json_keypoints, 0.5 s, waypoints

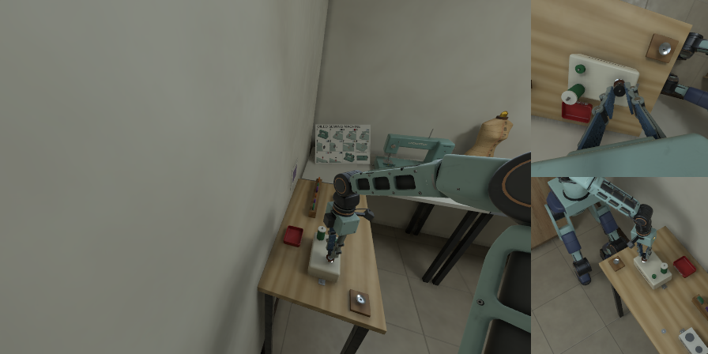R 525 89 122, 1 0 -100, -87 -50 -1, 23. Camera 5 164 703, 81 28 -52, 32 -95 0
{"arm": {"points": [524.3, 89.6, 242.0, 544.2, 100.1, 122.1, 506.7, 78.4, 121.9]}}

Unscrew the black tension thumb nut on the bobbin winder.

{"arm": {"points": [524.6, 89.3, 243.1, 529.8, 117.3, 123.3, 521.9, 62.3, 123.0]}}
